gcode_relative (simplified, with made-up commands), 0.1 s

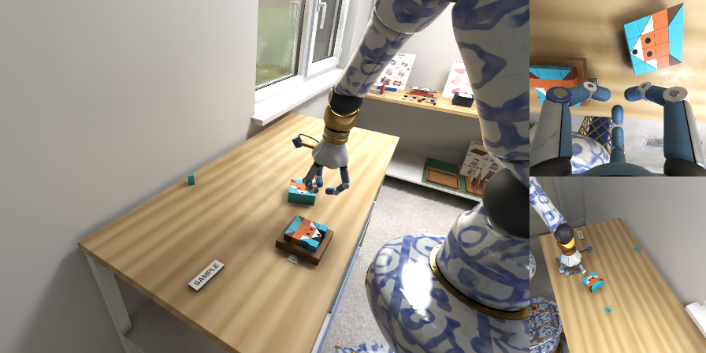R 400 -134 79, 5 3 -100, -46 -89 -5, 23, tips 0 -20 132, 16 10 133, -17 10 133. Base. Camera 247 479 489, 40 -75 -52, -87 -50 5

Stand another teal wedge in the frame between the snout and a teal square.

G91 G1 X8.6 Y-23.2 Z-0.1 A-0.4 B0.2 C4.9 S22.9
